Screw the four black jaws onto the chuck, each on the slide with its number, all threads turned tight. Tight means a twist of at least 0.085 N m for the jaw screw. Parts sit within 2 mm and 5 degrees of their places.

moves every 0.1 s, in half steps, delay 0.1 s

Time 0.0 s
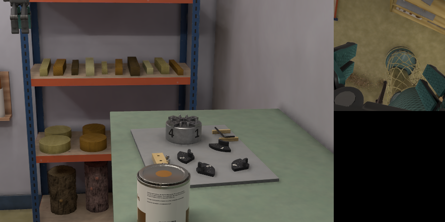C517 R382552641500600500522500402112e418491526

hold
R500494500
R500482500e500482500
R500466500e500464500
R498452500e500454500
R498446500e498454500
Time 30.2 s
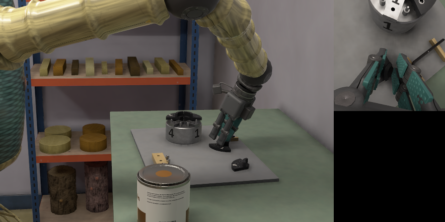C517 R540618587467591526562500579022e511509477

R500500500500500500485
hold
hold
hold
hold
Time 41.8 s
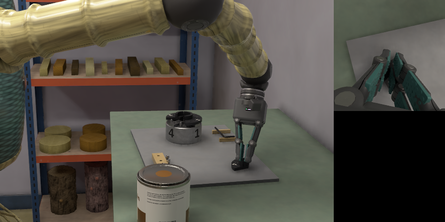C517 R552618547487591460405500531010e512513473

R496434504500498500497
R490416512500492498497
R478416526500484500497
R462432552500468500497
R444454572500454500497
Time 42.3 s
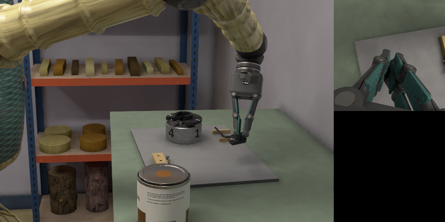C517 R549599551491591459403500522010e509504472

R432476586500446500497e500478548
R428490590500444500497
R428500590500442500497
R428500590500442502497
R426500592500442502497
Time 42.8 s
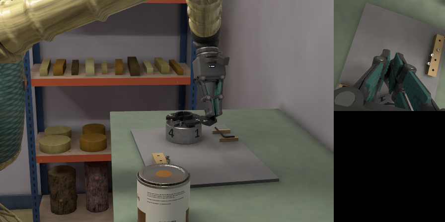C517 R530595574513591460404501471010e508497485

R426500590500444500497
R430504582500448500497e500498560
R440510570500456502497
R460510546502470502497
R480506524502484500497
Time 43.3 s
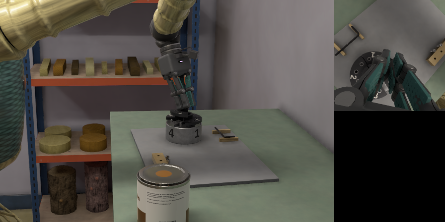C517 R512596596529591470428500430010e508495503

R494502508
R498500502
R500498500500500502500
hold
hold
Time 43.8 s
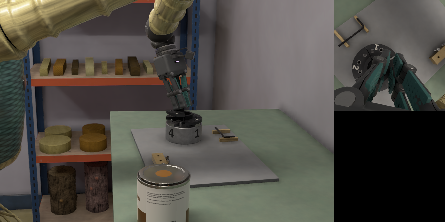C517 R511597598530591472431500427010e508495505

hold
hold
R500502500500500500497
R500506500498500500497
R500508500498502500497
R498508502498502502497
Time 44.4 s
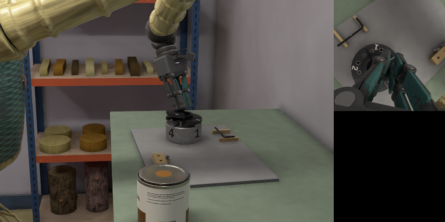C517 R511598598530591471431499427010e508495505

R498510500500500502497
R500510500500500500497
R500508500500500500497
R498508500500500500497
R498510500500500500497
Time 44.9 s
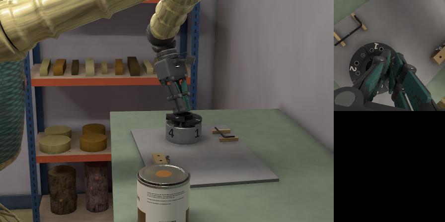C517 R511601598529591470431499428010e509497507

R500510500500500500497
R500508500500500500497
R500508500500500500497
R498506500500500500497
R498502500500500500497
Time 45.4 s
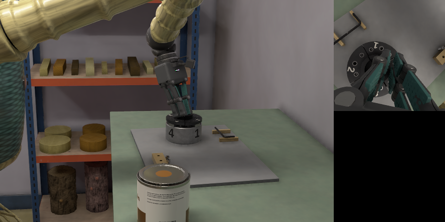C517 R511603598529591470431499428010e509498507

hold
hold
R500502500500500500510
R500502500500500500506
hold
hold
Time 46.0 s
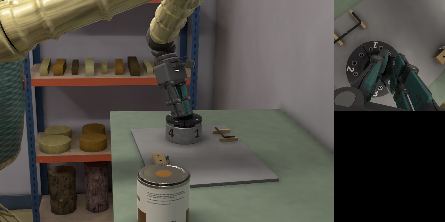C517 R511604598529591470431499428016e509498507

R500496500
R500486498
R500476484502492502500
R498470460506478508500
R496474430510464512500e490478384
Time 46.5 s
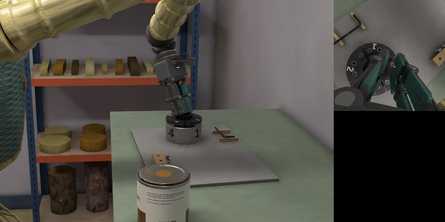C517 R511600595529592473434499425016e509497505

R496488404514454518500e470452362
R494500392512446522503e452434360
R492502392510442526500e442436368
R492512396508442526500e452472368
R492526396506444528500
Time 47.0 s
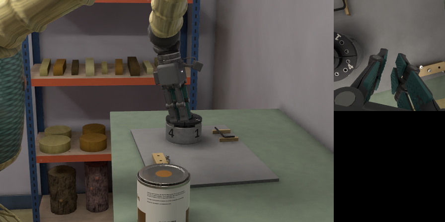C517 R509598569519598495476499403019e500484470

R494546400502448526500
R496560416498456522500
R494556444498468514500
R494536476498482508500
R496516492
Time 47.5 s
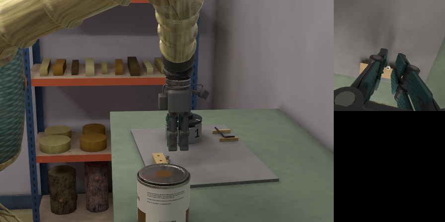C517 R508611548501600501515501401019e495496442

hold
hold
hold
hold
R500502504
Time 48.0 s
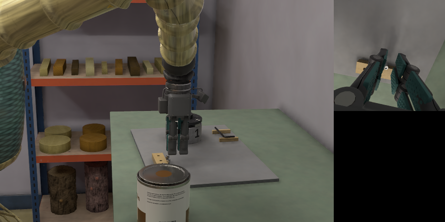C517 R507612547500600500516500401019e496497442

R500506504
R500514502
R500520500
R500524500
R500522500
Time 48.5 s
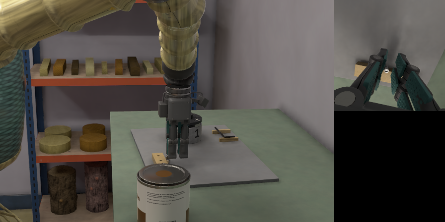C517 R508616547500600500516500401019e497499443

R498516502
R498508502
hold
R500500500
R500500500500500500488
hold
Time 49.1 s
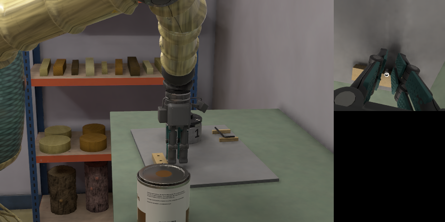C517 R507619547500600500516500401019e498500444

hold
hold
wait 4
R500492500
R500482500
R500458502
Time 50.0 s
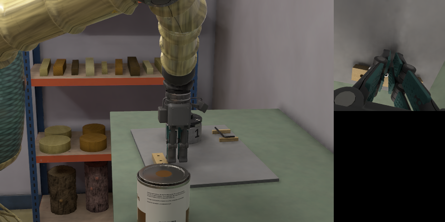C517 R508618547500600500516500401009e498500444

R500434506500496500500
R504418524500486500500
R508420548500476500500
R518442582498460500500
R524466608498446500500
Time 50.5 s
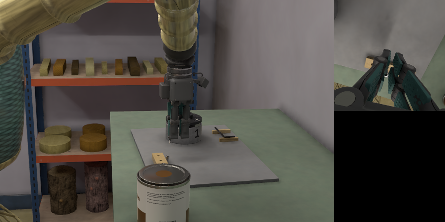C517 R508601552500600500526500403009e495492444

R526486620500440500500
R524496622500438500500
R522500620500436500500
R522500620502436500500
R522502620502436500500
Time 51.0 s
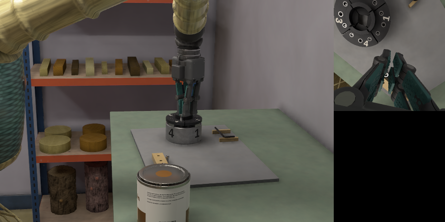C517 R515597583500600499573499431009e505494472

R520502616502438500500
R518506606502442498500
R516510590502450498500
R510510560500466498500e512534552
R506508532500482498500e510532524
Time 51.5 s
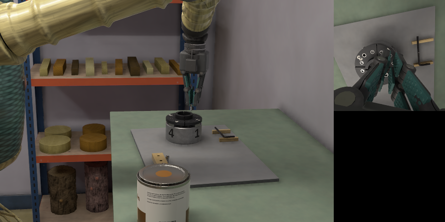C517 R520598612499600500598500479009e511503498

R504504510e504514504
R502502500502498500500
R500498500
hold
hold
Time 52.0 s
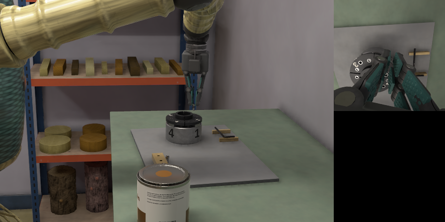C517 R521599616500600500599500488009e512507501

R500504500502500498500
R498506500504500498500
R498508500504500500500
R500508500504500500500
R500510500
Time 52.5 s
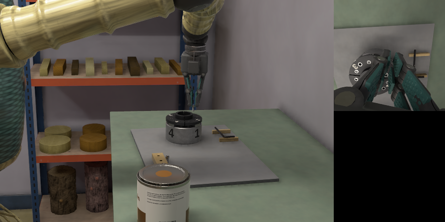C517 R521600616500600502599500488009e513507500

R500510500
R498510500
R498510500
R500510500
R500510500
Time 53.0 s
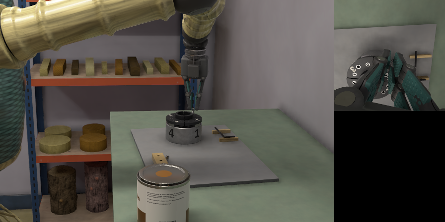C517 R521603616501600503599500488009e513509500

R500510500
R500508500
R500504500
hold
hold
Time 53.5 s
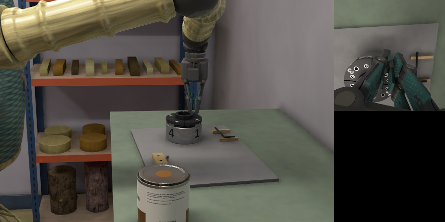C517 R521605616501600503599500488009e513510500

R502502500498518502500
R506502500494538502500
R510502498496562502500
R512502494498582500500
R514500490500592500500
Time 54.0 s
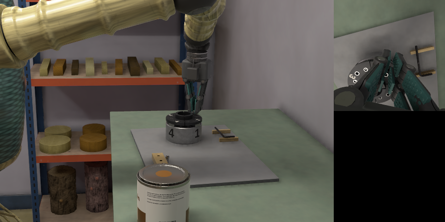C517 R522605616500600500592500462008e513508502

R512500488500592500500
R508500486500592498500
R506500486500592498500e488466504
R504500486500586500500e488466504
R500500486500578500500
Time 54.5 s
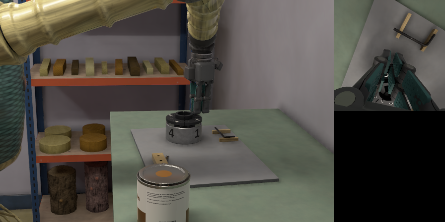C517 R525605612500600501531500405008e511501502

R498500490498558500500
R498500496498534500504
R498500502500496500500
R498500510500458500500
R500502514500426500500
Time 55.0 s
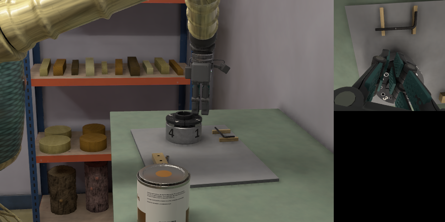C517 R525605610500600500491500400013e509497502

R498502518498404500500
R494502518500394500500
R486500518500392500500e508526504
R484500516500394498500
R482500512500396498500
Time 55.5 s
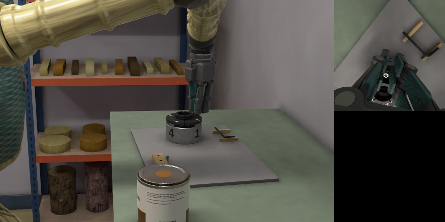C517 R524605615500600500570500428012e512506502

R486500508500416500500
R490500502500442500495
R496500502500478500500
R502500500500516500500
R508500498500550500500
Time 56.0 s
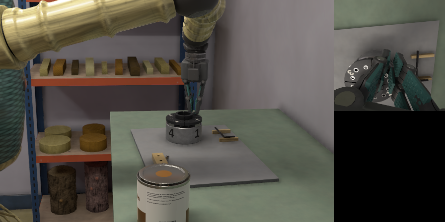C517 R521605616500600500599500484009e513510502

R512500496500576500497
R514500492500590500500
R512500490500592500500
R510500488500592500500e490470500
R508500486500594500500
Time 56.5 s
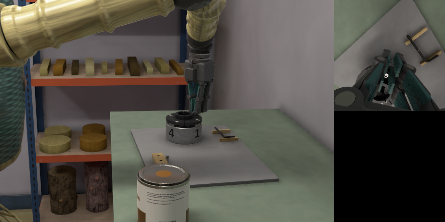C517 R524605615500600500567500426009e512506502

R504500484500590500500
R502500486500584500500
R500500488500566500500
R498500492500544500505
R498500500500510500503
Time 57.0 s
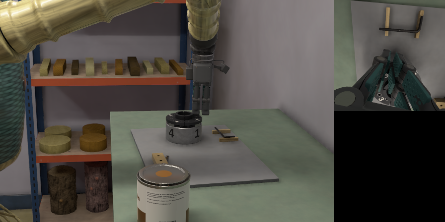C517 R526605610500600500496500400009e510499501

R498498506500474500500
R500498512500438500500
R498500518498412500500e510526506
R494502520498396500500e510526508
R488500520500392500500
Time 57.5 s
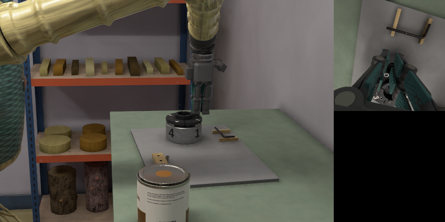C517 R525605612500600500529500404012e511502502

R486500516500394500500
R486500512500396500500
R484500508500406500500
R488500504500432500500
R492500502502464500495
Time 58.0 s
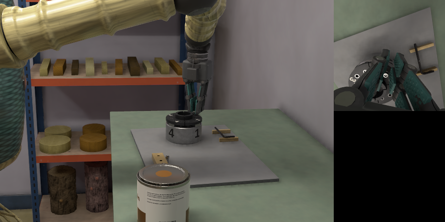C517 R522605616500600499595500469012e513510502

R500500500502502500500
R506500498500536500500
R512500496500566500500
R514500492500584500500
R512500490500592500497e490470504
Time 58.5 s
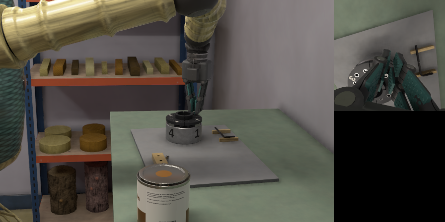C517 R522605616500600500591500459009e513509502

R510500488500592500500
R508500486500592500500
R506500484500590500500
R502500484500586500500
R500500486498576500500
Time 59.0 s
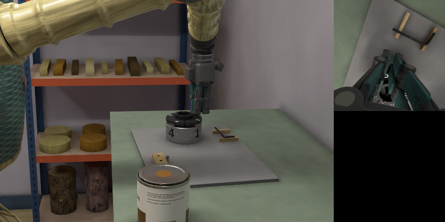C517 R526605612500600501528501404009e511502501

R498500492498554500500
R498500496500526500504
R498500504500488500500
R498498512498452500500
R498498516498420500500e508522508
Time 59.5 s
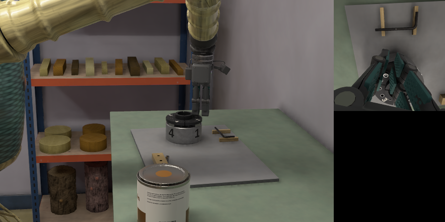C517 R526606610500600500493500400013e510499501

R496500518500400500500e510528506
R492500518500394500500e510530504
R486500516500392500500
R484500514500394500500
R484500510500400500500
